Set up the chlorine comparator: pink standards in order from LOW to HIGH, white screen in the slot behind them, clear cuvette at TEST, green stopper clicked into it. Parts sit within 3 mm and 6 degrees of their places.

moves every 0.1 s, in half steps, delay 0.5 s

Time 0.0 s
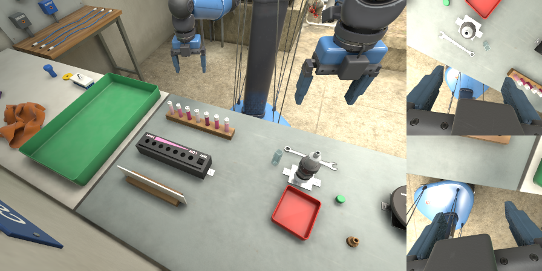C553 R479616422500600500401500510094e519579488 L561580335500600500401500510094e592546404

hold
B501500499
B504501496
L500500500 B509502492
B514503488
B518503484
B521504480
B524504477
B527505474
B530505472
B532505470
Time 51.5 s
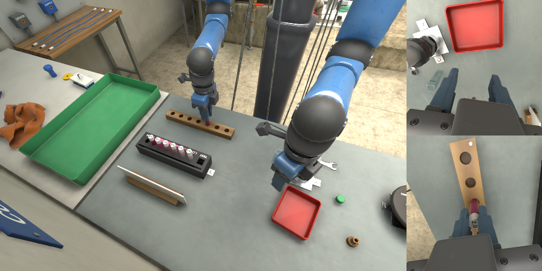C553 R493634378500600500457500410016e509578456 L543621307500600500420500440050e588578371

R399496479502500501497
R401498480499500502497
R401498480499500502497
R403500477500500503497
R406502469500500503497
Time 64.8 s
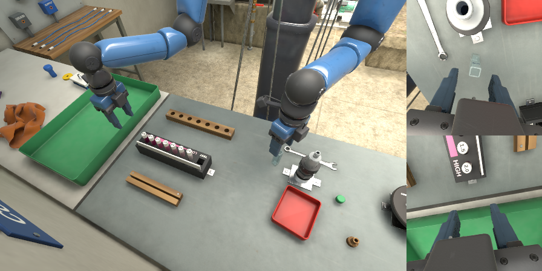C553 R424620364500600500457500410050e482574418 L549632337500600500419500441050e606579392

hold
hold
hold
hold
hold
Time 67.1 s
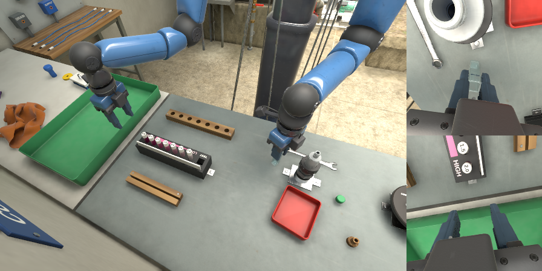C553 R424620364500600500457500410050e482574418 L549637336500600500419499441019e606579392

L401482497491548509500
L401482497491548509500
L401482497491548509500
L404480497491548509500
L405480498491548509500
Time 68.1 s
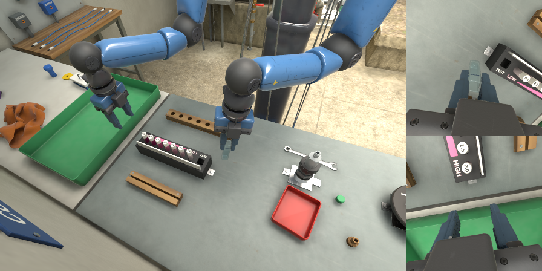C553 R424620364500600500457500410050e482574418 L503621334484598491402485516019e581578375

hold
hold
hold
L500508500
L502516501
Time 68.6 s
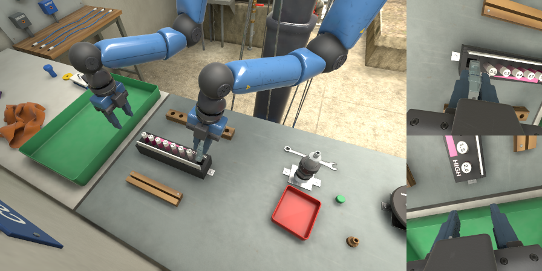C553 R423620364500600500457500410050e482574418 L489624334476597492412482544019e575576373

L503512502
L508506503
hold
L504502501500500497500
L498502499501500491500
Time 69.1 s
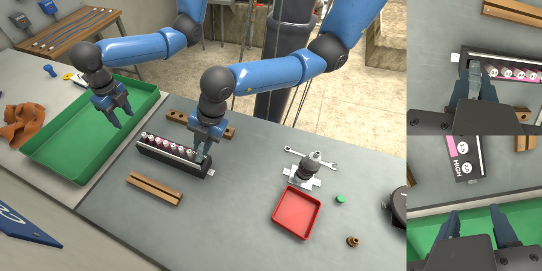C553 R424620364500600500457500410050e482575418 L489626334476597492412482544019e575576373

L494504498506500485500
L490510497509500477500
L488512496510500473500
L494506498506500482500
hold
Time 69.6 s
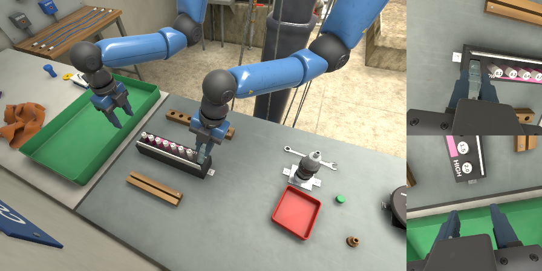C553 R424620364500600500457500410050e482574418 L490627335478597492412483544019e574576373

L502498501
hold
L500500500
L500510500501500496500
L498522499503500492500
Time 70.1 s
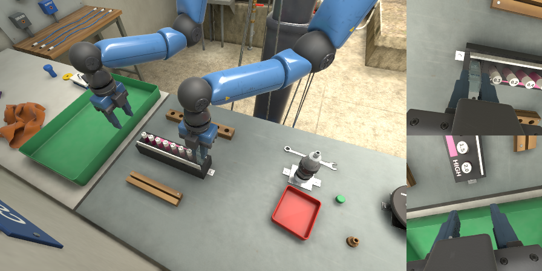C553 R423620364500600500457500410050e482575418 L488629334496600498410497543019e563572368

L500530500
L502532501
L500526500500500497500
L500518500501500496510
L500510500502500497506
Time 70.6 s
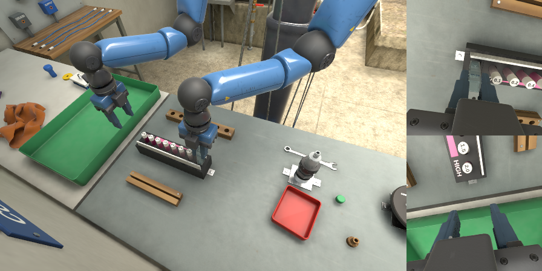C553 R424620364500600500457500410050e482574418 L488631334496600498410498543019e562571368

hold
L500500500
hold
hold
hold
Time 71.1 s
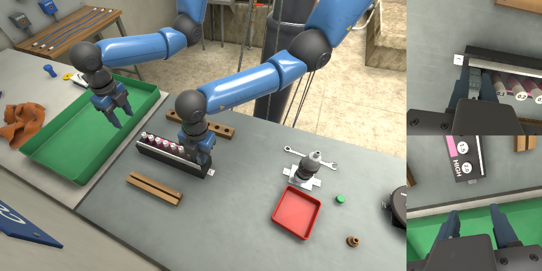C553 R424620364500600500457500410050e482574418 L487637334500600500410500543019e560570367

hold
L500478500
L500454500
L504434498
L514430491500502500520
L553458464500504500500
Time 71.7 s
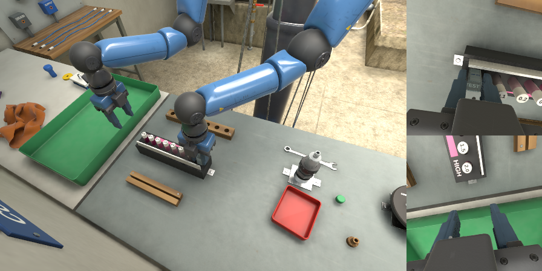C553 R424620364500600500457500410050e482574418 L487638334500600500410500543025e559569367

L591494440498506499500
L603512433500508500500
L598512440500508500500
L595512448498508499500
L594512455500508497500
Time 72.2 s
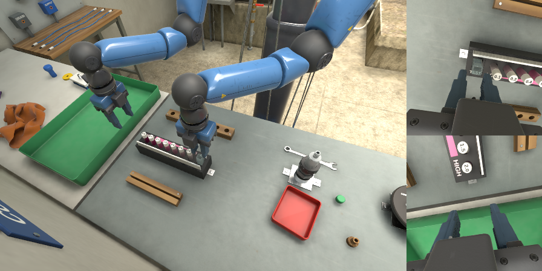C553 R423620364500600500457500410050e482574418 L492623330500600500411500545025e563571366

L597514462501508498500
L599514466500506500500
L601512467498506499500
L601512470498508499500
L602514475498508499500
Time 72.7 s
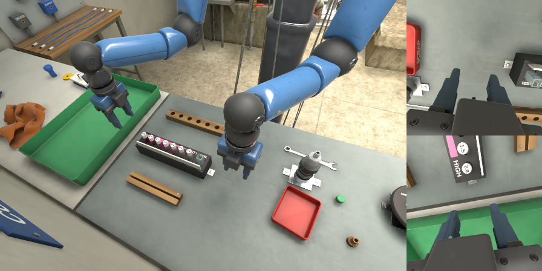C553 R424620364500600500457500410050e482574418 L519626314500600500414500551045e579576367

L604512479498508499500
L605512485500506497500
L606512490501506498500
L605512495500506500500
L604514499498506499500
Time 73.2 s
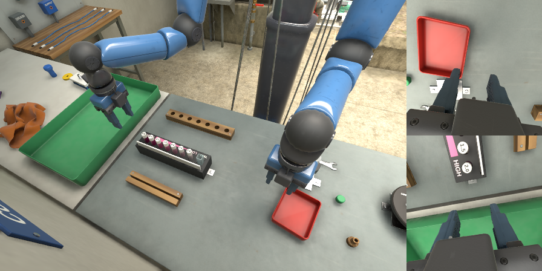C553 R424620364500600500457500410050e482574418 L547630306499600500418499557045e591579373

L595524502500506497500
L580536501500506497500
L549542501
L518538498498502499500
L503522500
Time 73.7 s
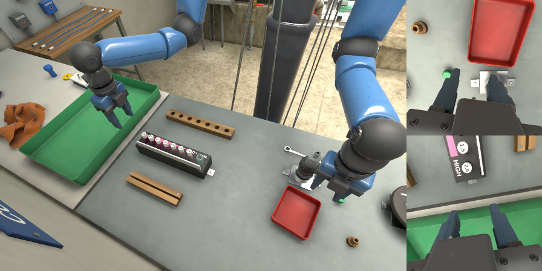C553 R424620364500600500457500410050e482574418 L577634303499600500422499562045e597580380

L500508500
hold
hold
L500516500
L501532498
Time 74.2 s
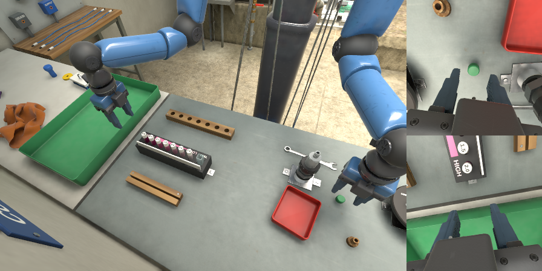C553 R424620364500600500457500410050e482574418 L588643303500600500424500565045e598580383

L501536498
L501530498500500500465
L500516500
L500504500
hold
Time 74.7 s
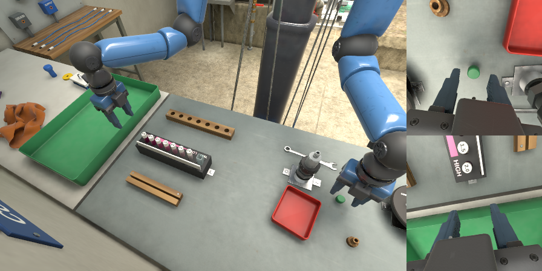C553 R424620364500600500457500410050e482575418 L588647303500600500424500565045e598580382

hold
hold
hold
hold
hold
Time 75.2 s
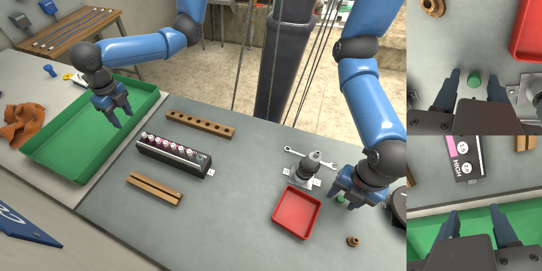C553 R424620364500600500457500410050e482574418 L588651303500600500424500565035e598580382

hold
L500478500
L499452502
L489430502
L473416500
L444428499502496501500
L417450499502494501500
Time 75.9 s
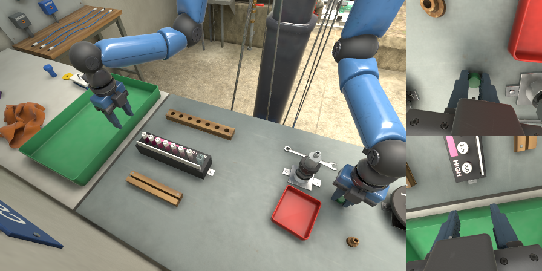C553 R424620364500600500457500410050e482575418 L588650303500600500424500565020e598580382

L400470499502492501500
L393486501502492501500
L392492506500492500500
L393492511500492500500
L394492520500492503500
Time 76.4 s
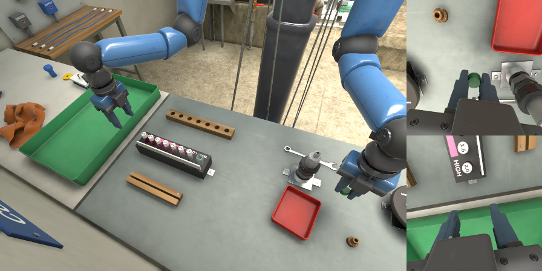C553 R424620364500600500457500410050e482574418 L579632303500600500423500564020e597580380

L396492524500494503500
L396490528502494501500
L396492531502492501500
L398492535500492500500
L400492539499492502500
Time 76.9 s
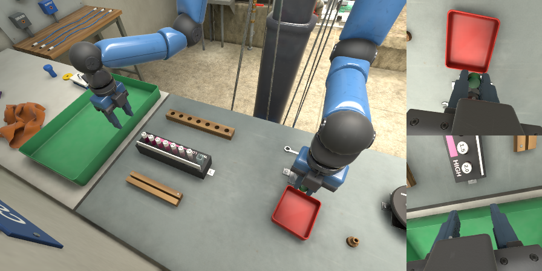C553 R424620364500600500457500410050e482574418 L550628305501600500418501558020e590579372

L402490543500492503500
L404490547502494501500
L408490552500494500500
L410492556500494500500
L415496557500494503500
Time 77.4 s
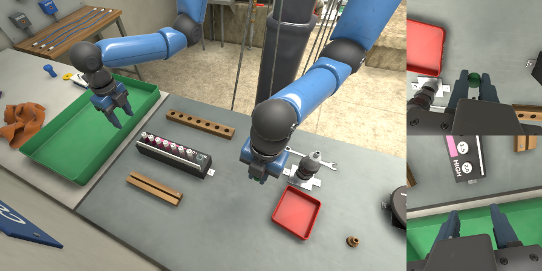C553 R424620364500600500457500410050e482574418 L522625313501600500415501552020e579576367

L425500552500494503500
L454516533
L479528515500496500500
L495522504
hold
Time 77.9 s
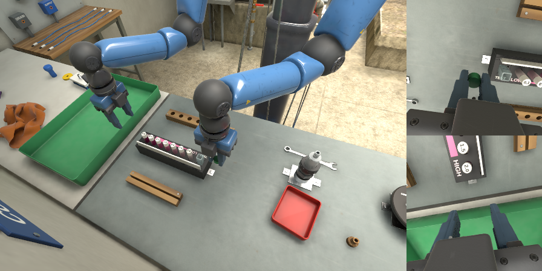C553 R424620364500600500457500410050e482574418 L496623327501600500411501546020e564571366

hold
hold
L500508500
L500518500
L500518500
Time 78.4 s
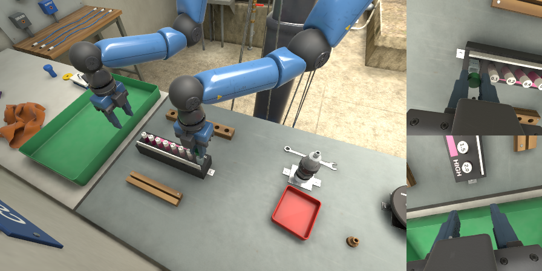C553 R424620364500600500457500410050e482574418 L487628334500600500410500543020e560570367

L500516500
L500516500
L502518501
L502522501
L502528501
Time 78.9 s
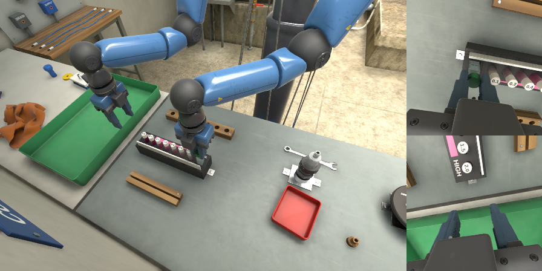C553 R424620364500600500457500410050e482574418 L487630334500600500410500543020e560570367

L503530500
R495502496501500498500
hold
hold
L500520500
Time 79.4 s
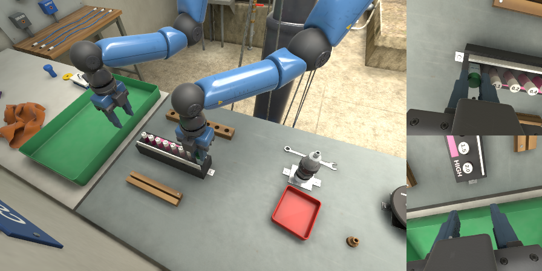C553 R424619365499600500457499410050e482574418 L487632334500600499410500543020e559569367

L500512500
L500506500
L500500500502500501510
L502498501
L502498501
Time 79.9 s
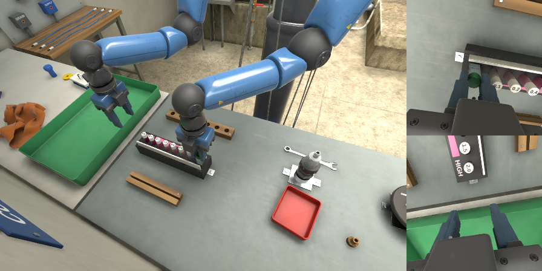C553 R424619365500600500457500410050e482574417 L487632334500600499410500543020e559569367

hold
L500496500
L500482500
L503464500500500500540
L518448503
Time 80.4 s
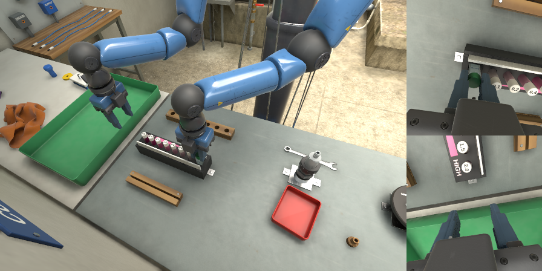C553 R423620364500600500457500410050e482574417 L487632333500600500410500543030e560570367

L539442508
L562456513
L584474517
L593484518
L592486520
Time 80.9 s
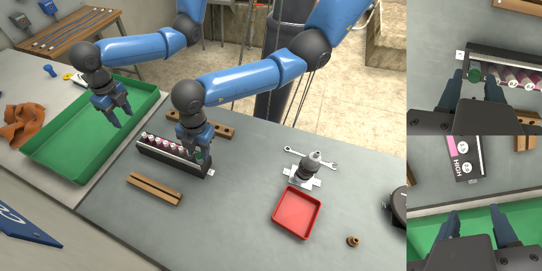C553 R423620364500600500457500410050e482574417 L488626334500600500410500543051e561571367

L584488517
L575490515
L558492512
L540494509
L521496505
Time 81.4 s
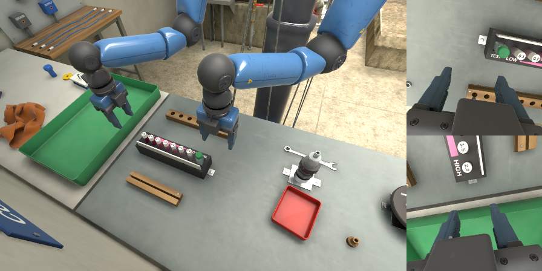C553 R424620364500600500457500410050e482574417 L507617338499600500410499543070e579577374

hold
hold
hold
hold
hold
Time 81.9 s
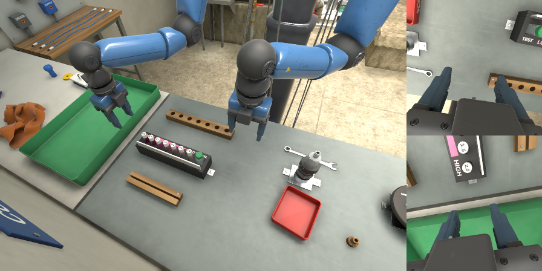C553 R424620364500600500457500410050e482574417 L524614341499600500410499543070e590580379

hold
hold
hold
hold
hold
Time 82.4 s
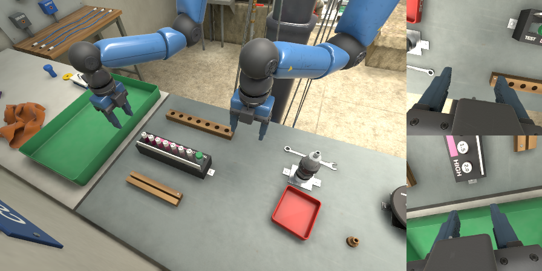C553 R423620364500600500457500410050e482574417 L524614341500600500410500543070e590579379

R500500500
hold
hold
hold
hold
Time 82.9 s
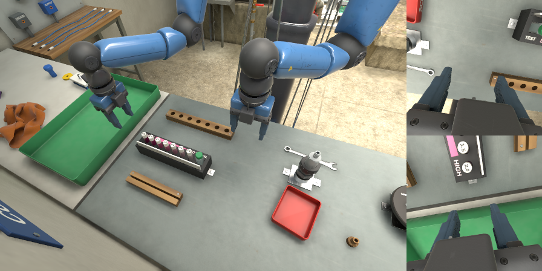C553 R424620364500600500457500410050e482574417 L524614341500600500410500543070e590579379

done
